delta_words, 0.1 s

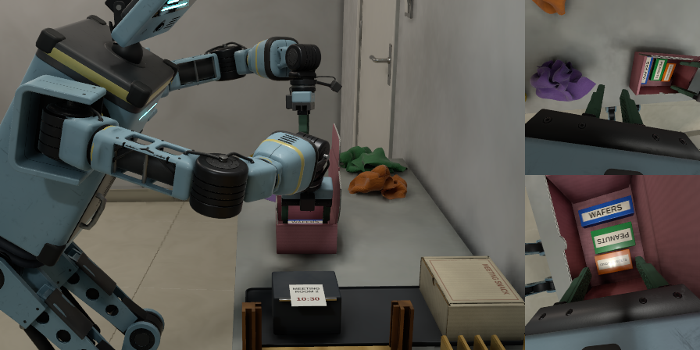R 95 604 1553, 0 93 37, 100 1 -1, 80. L 106 473 1826, 1 98 -19, -16 -18 -97, 29. Base. Camera 662, 0 30 95, 100 0 0

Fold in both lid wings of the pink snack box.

R up 39 near 2 tipaway 0 close 3 L right 2 up 7 near 6 tipnear 1 cw 9 tipright 2 open 12
